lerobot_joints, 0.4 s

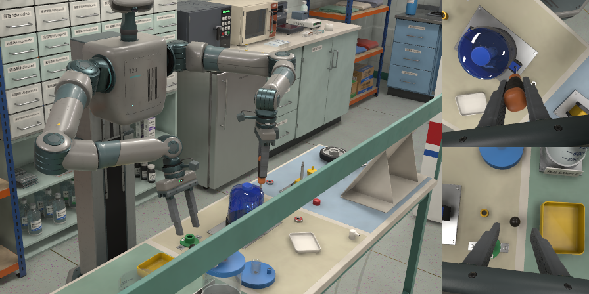R joints 70 53 -84 120 -125 81 73, 589 -271 104, 34 -2 -94, -7 -100 0, 58. L joints 91 23 -95 94 -89 85 -64, 624 73 189, 0 -1 -100, -72 70 0, 29. Torso joints 735. Base. Camera 1623 -1442 1020, -57 73 -38, 78 63 3
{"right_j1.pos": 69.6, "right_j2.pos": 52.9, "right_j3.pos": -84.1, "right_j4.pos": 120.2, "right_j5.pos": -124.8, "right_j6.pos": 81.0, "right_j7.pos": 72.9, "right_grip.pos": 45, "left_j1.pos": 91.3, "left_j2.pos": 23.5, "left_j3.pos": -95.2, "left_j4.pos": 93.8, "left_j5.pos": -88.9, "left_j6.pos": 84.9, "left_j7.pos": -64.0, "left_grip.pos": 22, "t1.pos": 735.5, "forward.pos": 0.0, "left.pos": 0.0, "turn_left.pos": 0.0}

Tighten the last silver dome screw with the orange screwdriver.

{"right_j1.pos": 69.7, "right_j2.pos": 52.9, "right_j3.pos": -84.1, "right_j4.pos": 120.4, "right_j5.pos": -124.8, "right_j6.pos": 81.1, "right_j7.pos": 73.0, "right_grip.pos": 45, "left_j1.pos": 93.6, "left_j2.pos": 25.2, "left_j3.pos": -94.7, "left_j4.pos": 101.4, "left_j5.pos": -87.6, "left_j6.pos": 86.1, "left_j7.pos": -33.4, "left_grip.pos": 15, "t1.pos": 735.4, "forward.pos": 0.0, "left.pos": 0.0, "turn_left.pos": 0.0}
